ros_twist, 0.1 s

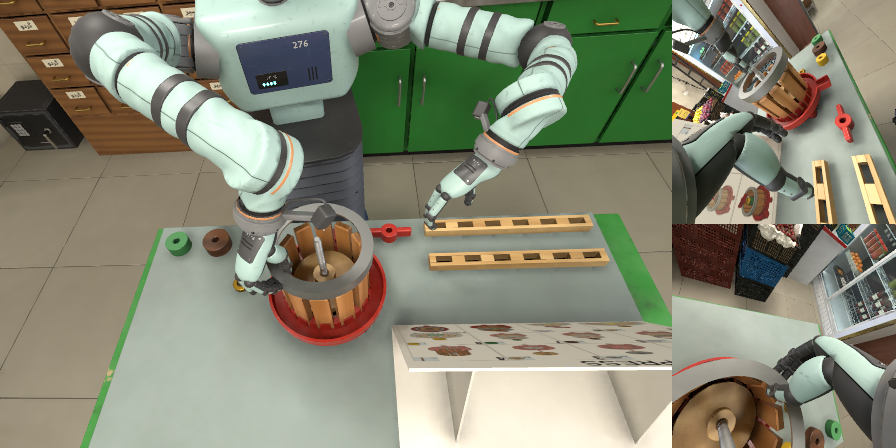R 600 -57 191, -16 25 -95, 55 -78 -30, 12, tips 13 25 105, 20 49 106, 5 50 105. L 508 235 154, 0 0 -100, -38 92 0, 69, tips 12 2 105, 20 -80 106, 6 -80 105. Base. Camera 892 25 686, -60 2 -80, 15 98 -8

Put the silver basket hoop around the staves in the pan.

right_twist: {linear: {x: -0.002, y: -0.013, z: -0.040}, angular: {x: 0.00, y: 0.00, z: 0.00}}
right_gripper: {position: 0.000}
right_thumb: {thumb_x: 0.000, thumb_y: 0.000, thumb_z: 0.000}
right_index: {index_x: 0.000, index_y: 0.000, index_z: 0.000}
right_middle: {middle_x: 0.000, middle_y: 0.000, middle_z: 0.000}
left_twist: {linear: {x: 0.000, y: 0.000, z: 0.000}, angular: {x: 0.00, y: 0.00, z: 0.00}}
left_gripper: {position: 0.069}
left_thumb: {thumb_x: 0.000, thumb_y: 0.000, thumb_z: 0.000}
left_index: {index_x: 0.000, index_y: 0.000, index_z: 0.000}
left_middle: {middle_x: 0.000, middle_y: 0.000, middle_z: 0.000}
cmd_vel: {linear: {x: 0.000, y: 0.000}, angular: {z: 0.00}}
